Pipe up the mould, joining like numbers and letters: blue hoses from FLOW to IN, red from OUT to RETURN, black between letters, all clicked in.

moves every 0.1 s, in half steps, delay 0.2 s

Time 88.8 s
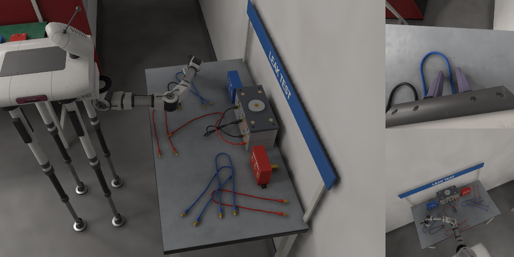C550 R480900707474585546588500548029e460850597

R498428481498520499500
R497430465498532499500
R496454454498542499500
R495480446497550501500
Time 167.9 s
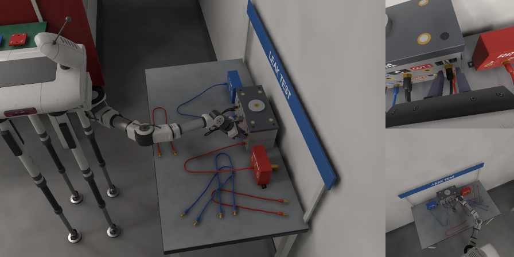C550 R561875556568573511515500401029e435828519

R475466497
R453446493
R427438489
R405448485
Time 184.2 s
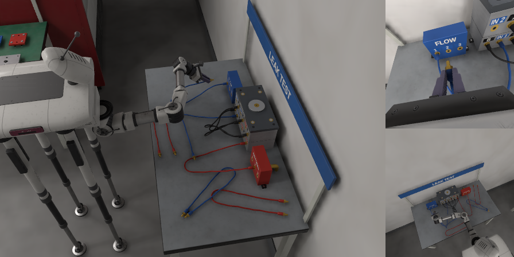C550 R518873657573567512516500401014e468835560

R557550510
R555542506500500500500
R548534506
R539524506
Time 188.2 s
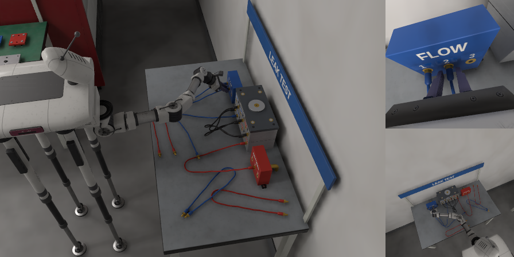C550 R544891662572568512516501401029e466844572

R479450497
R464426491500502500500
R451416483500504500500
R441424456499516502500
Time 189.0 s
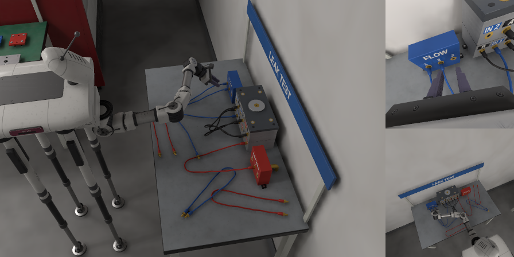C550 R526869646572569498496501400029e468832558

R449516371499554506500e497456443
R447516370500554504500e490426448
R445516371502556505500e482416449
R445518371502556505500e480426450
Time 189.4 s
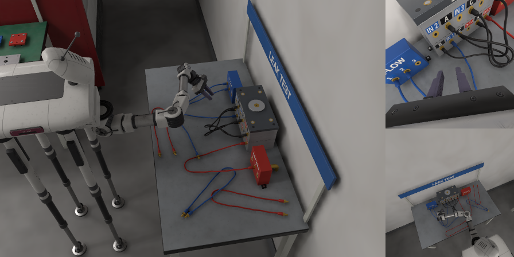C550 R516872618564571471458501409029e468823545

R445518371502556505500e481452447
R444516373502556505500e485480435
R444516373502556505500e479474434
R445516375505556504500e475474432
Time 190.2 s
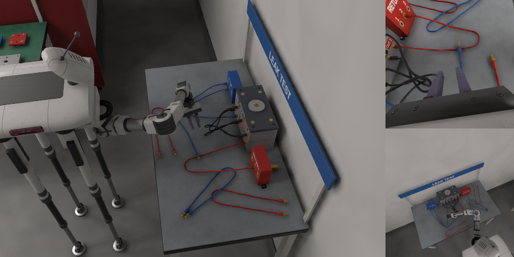C550 R493880565523576439406501465029e459810517

R495538464
R501524485500502500500
hold
hold
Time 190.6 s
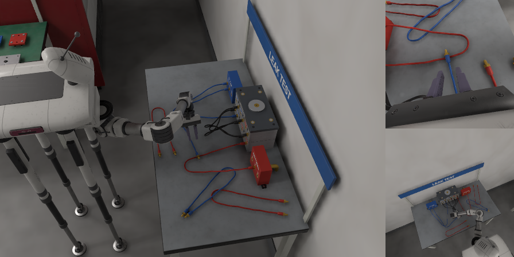C550 R491887556517576437403500474029e457813511

R500500500
R502502496
R507514481
R512528461500498500500
R517538446500494500500
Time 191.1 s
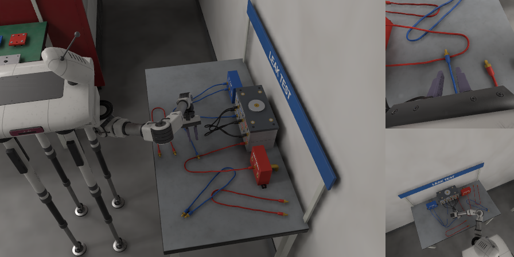C550 R492888555517576437403500474029e457813510

R518542444500494500500
R515542452500494500500
R510540465
R507534481
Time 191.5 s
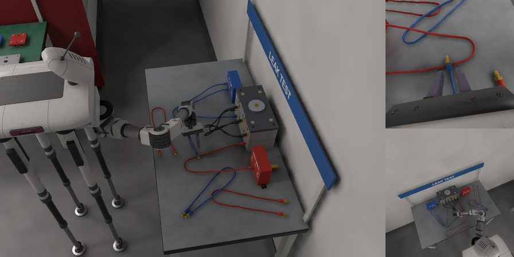C550 R495896545519576438404500471029e454816502

R504528491
hold
R500506500
hold
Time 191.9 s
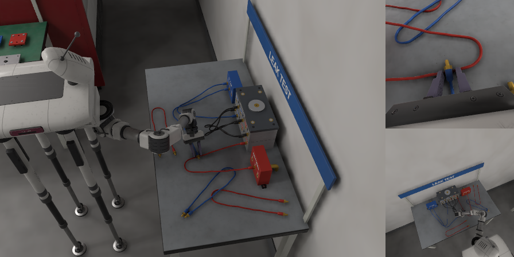C550 R496902541520576438405500470029e454819501

R500508500502500501500
R500508500502500501471
hold
hold
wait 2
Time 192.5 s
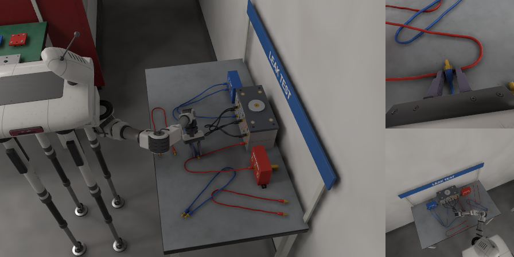C550 R496902541520576438405500470021e454819501

hold
R500502500
R498478504
R499446511
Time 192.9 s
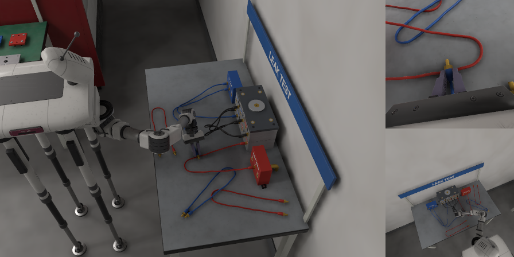C550 R496902541520576438405500470016e454819501

R501414525500492500500
R506402543500482500500
R521418568498468499500
R533444587496454498500
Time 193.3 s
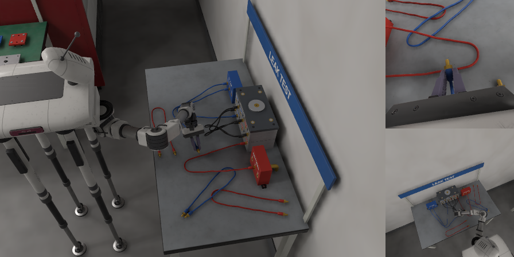C550 R497884548525577441408500461015e451810503

R541462595496448498500
R542470596496446498500
R542476596498444499500e518512527
R542476596499444497500e519528516
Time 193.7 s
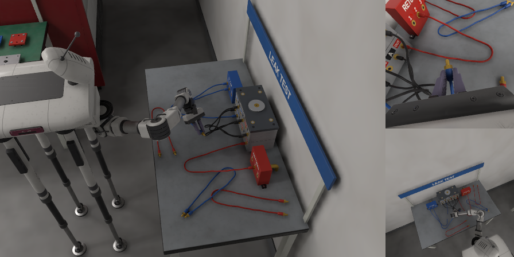C550 R506876569547575453430499429015e455805512

R541476595499444497500e515518519
R540476597499444497500e515520516
R537476598500444496500e516532512
R539476599502444496500e515526516
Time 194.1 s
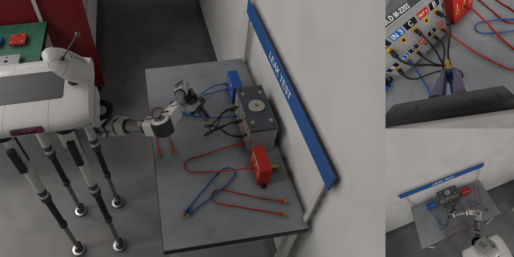C550 R513871588562574473460499408015e458809517

R541478598501444498500
R546486593499448497500
R559506575502458496500
R570524554501472498500
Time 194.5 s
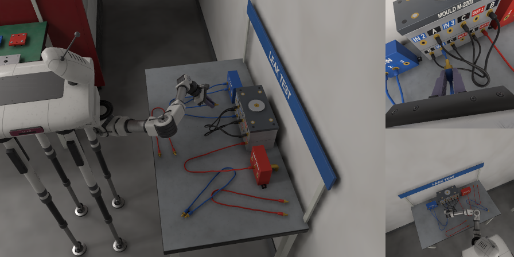C550 R522867609569573499500499400015e461814522

R567536530501484498500
R561538516503492499500
R552534507
R540528504500498500500
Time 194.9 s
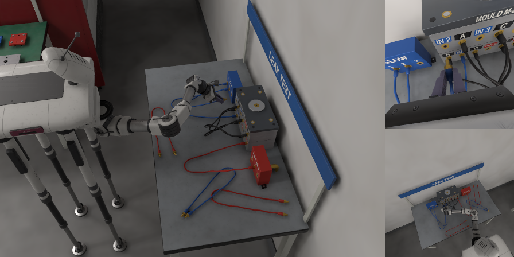C550 R536873618569572510515500401015e465821527

R522518500
hold
hold
hold
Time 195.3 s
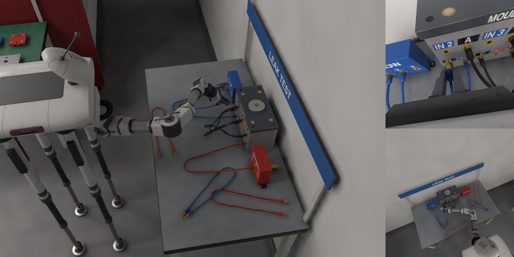C550 R542877618569572511516500401015e466824529

hold
R500500500
R508500502
R524498505
R530500506
R525500503
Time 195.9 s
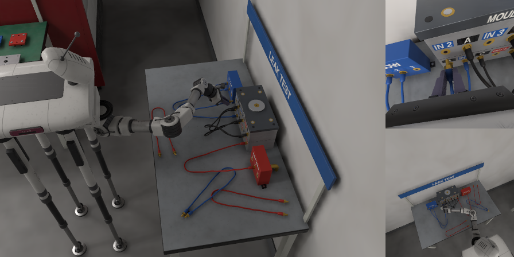C550 R543877618569572511516500401015e466824530

R517498502
R513498502
R510500503
hold
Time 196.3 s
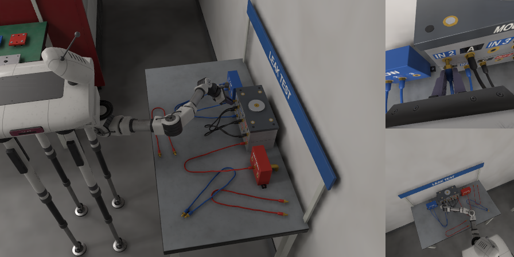C550 R548877619569572511516500401016e467825533

hold
R519500502
R529500505
R533500505
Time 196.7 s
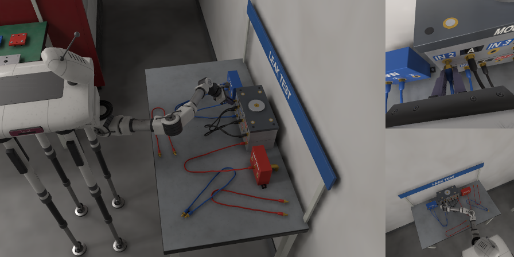C550 R548877619568572510515500401016e467826533

R541500507
hold
R527502504
R514502503
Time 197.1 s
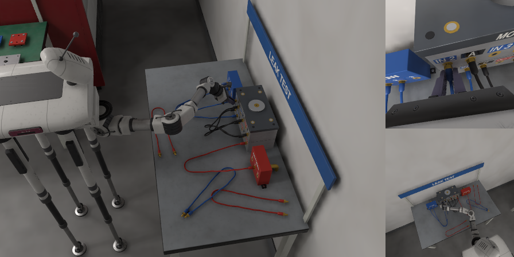C550 R551876620567574510515499401015e467826535

R504502500
R498502499
R496502500
hold
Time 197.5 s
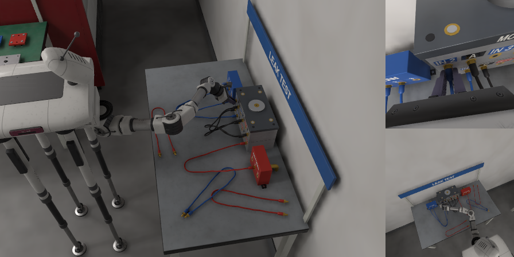C550 R551876620568572510515499401016e467826534

hold
R500500500500500500500
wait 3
R498500499500500500513
hold
hold
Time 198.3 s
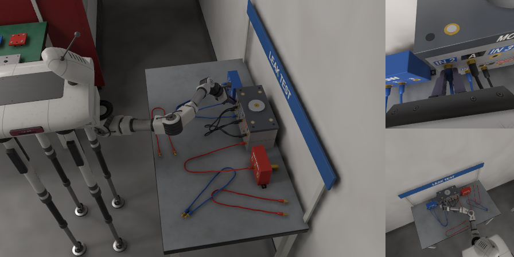C550 R551876620569572510515500401016e467826534

hold
hold
hold
R496492500
R480472499
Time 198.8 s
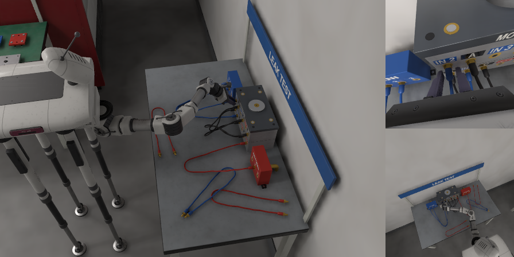C550 R551876619569572510515500401029e467826534

R465452490500504500500
R448436470502510501500
R443440443501522503500
R452466412499538502500
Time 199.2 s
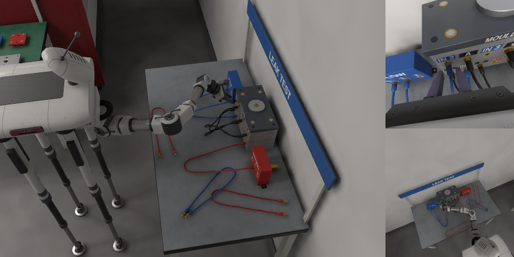C550 R543867617569572509512500401029e465820529

R462494390499550502500
R469510381501554503500
R473514378501556503500
R472514380499556502500
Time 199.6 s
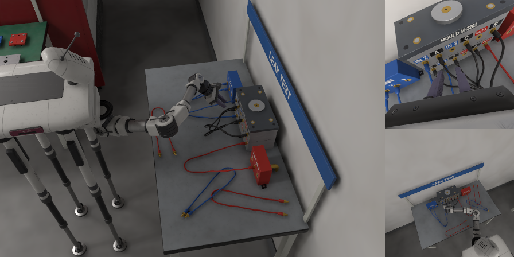C550 R535863595567572486479500402029e461814519

R471516381499556502500
R469516381501556503500
R467516380501556503500e481496462
R467516380501556503500
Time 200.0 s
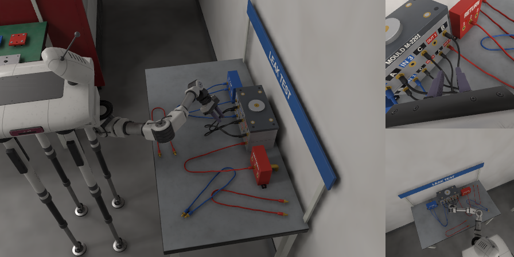C550 R528866569556573461442501419029e457813511

R468514382501556503500
R467516384502554501500
R466514386500554500500
R466514388499554502500e473486469
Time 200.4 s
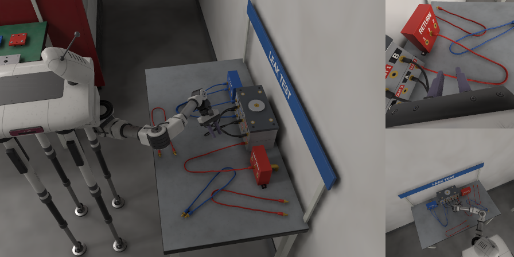C550 R521869544535574443414501448029e452814501

R466514388501554503500e472480471
R466512388502556501500e472494466
R465514390502556501500e474498467
R466516392502554501500e473488473
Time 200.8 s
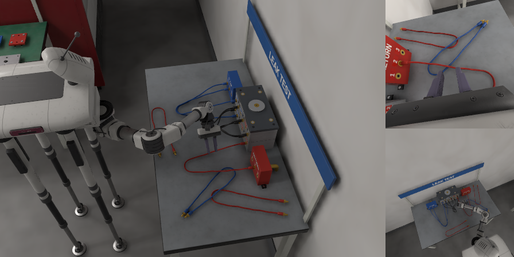C550 R514872519509575434401500487029e446812494

R467512393501552498500e473492473
R467512395501554498500
R465514394502554501500e479510474
R467514395502554501500e482498482
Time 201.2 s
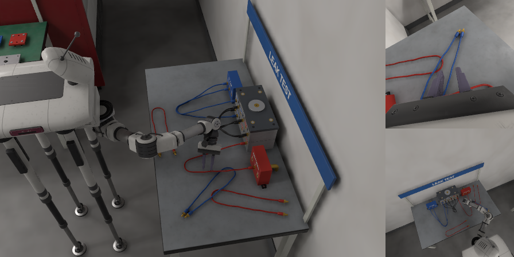C550 R507875496482576437404501528029e441812488

R468512396501554498500
R467514398501552498500
R467524404500548500500e493516488
R468542420500538500500e495516491
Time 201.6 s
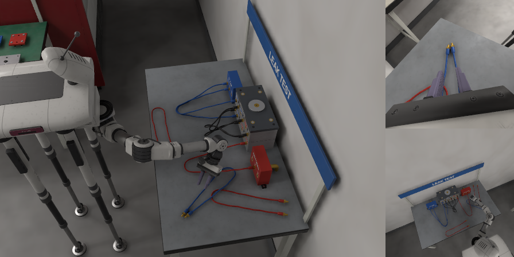C550 R500878473459577450423500564029e437814483

R474552443501526498500
R481554466500514500500
R487540485
R494520495
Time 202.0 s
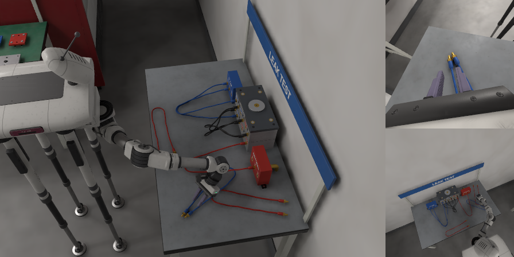C550 R494889459449577461439500579029e436819481

R498504499
hold
hold
hold
hold
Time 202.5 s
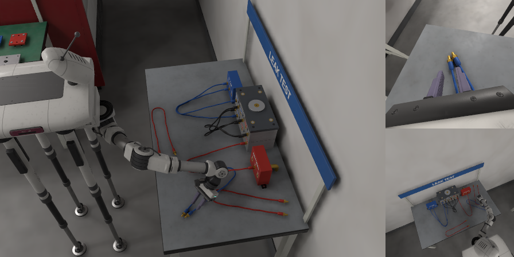C550 R493891459449577460439500579029e436820480

hold
R503500499
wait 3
R492518498500498500494
R487536498500498500492
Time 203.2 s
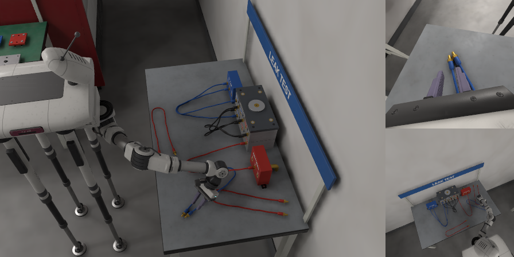C550 R493891459449577460439500579029e436820480

R487540498500498500500
R494534499
R496528498
R498522499501498498521
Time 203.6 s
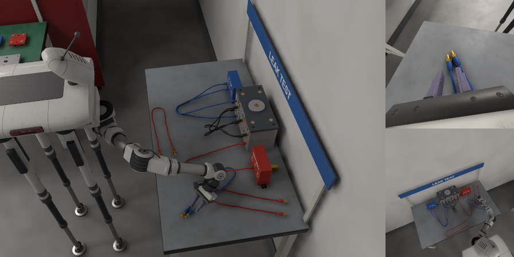C550 R491898458450576460437500578021e435823479

R498512499
R500504500500500500500
R500500500
hold
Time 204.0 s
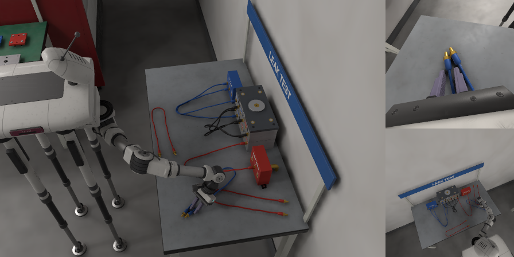C550 R491902458451577459437500577021e435825478

hold
hold
R499500502
R499500502500500500481
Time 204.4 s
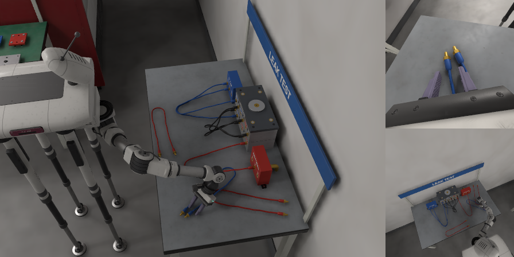C550 R491902458450577460437500578042e435825478

R497500501
R498500499
R499500497
R498500495
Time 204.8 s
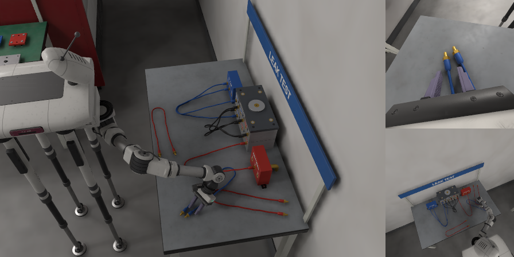C550 R490902458450577459437500578023e435824478

R494500490
R488500488
R484500488
R484500488
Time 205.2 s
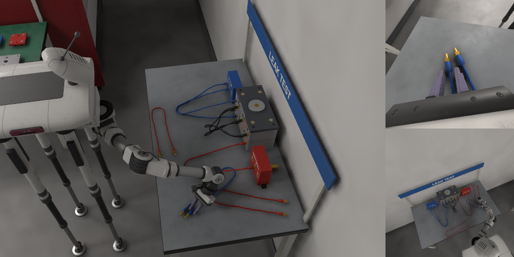C550 R489902456450577460437500578023e433824477

R486500489
R486500489
R491504491
R495508496
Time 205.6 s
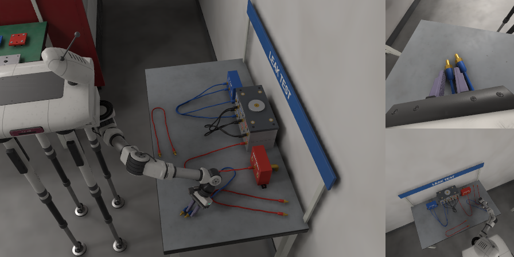C550 R486902454450577460437500578023e430823475

hold
hold
R502506501
R503506504500500500477
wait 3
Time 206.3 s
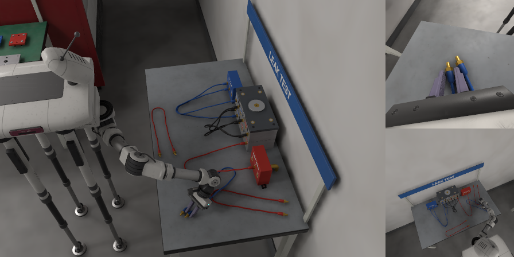C550 R485902453450576459437500578023e431823475

hold
hold
R504502502
R507480503
R510450507500496500500
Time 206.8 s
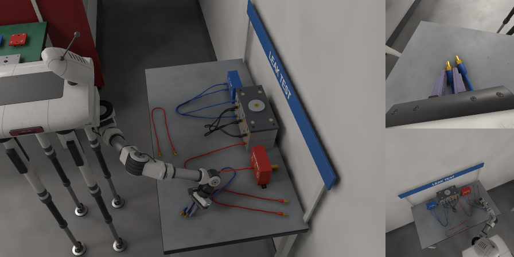C550 R485902454450576459437500578016e431823475

R515426505500486500500
R519420502500474500500
R521432497500460500500
R520452492500452500500
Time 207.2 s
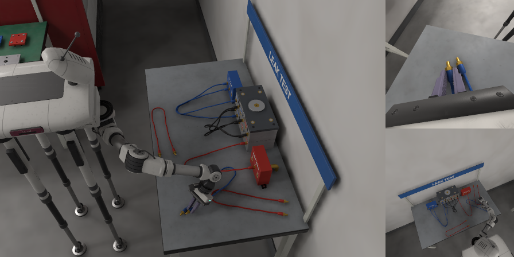C550 R488891455453577456431500573015e429815477

R519462489500448500500
R520464490500448500500e462476486
R520460490499448502500e456494476
R520456490497450501500e451504472
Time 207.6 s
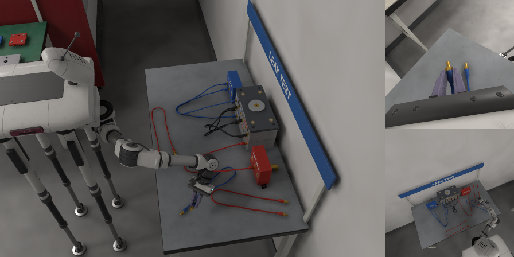C550 R492880453472577442410500544015e422806475

R520442492496450500500e448508470
R521428493496450500500e447510472
R522406491491450500500e449496482
R522390491489454499500e452494485
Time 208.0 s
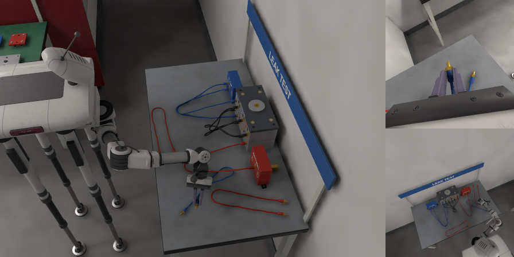C550 R497869451496575435400500507016e411808469

R521380493487458498500e459502484
R519378494487460498500e462494491
R521378494487460496500e469498491
R521376494487460494500e471496495
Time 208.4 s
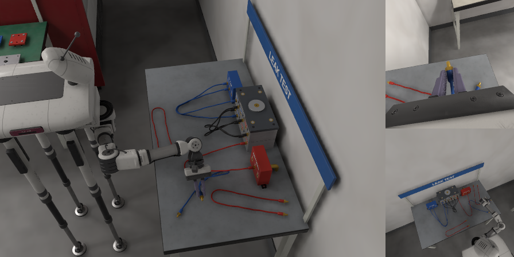C550 R502845450520570431404500473016e402806467

R521378494487460494500e479506492
R520378496487462494500e485504495
R521380499490462493500
R521382499491462491500
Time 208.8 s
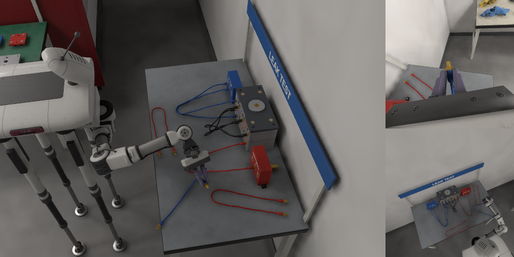C550 R507817449543563435416500445016e397807465

R518394500491466491500
R513412500493472492500
R511434501495478496500
R509456500497486496500
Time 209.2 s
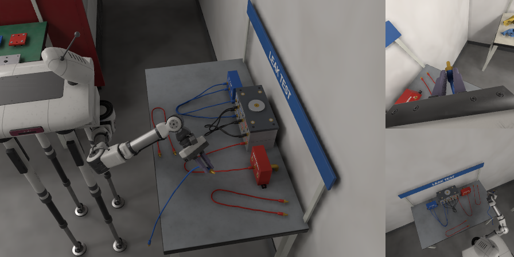C550 R511791448564555446435500424016e395803466

R504478500
R500494500498498499500
R500500500
hold
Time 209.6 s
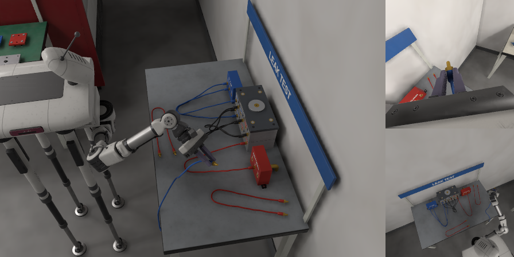C550 R512785448568553449440500420016e396802467

hold
hold
R500502500
hold
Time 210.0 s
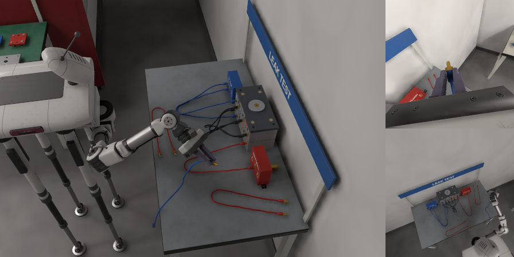C550 R512785448568553449441500419016e396802467

hold
hold
hold
hold
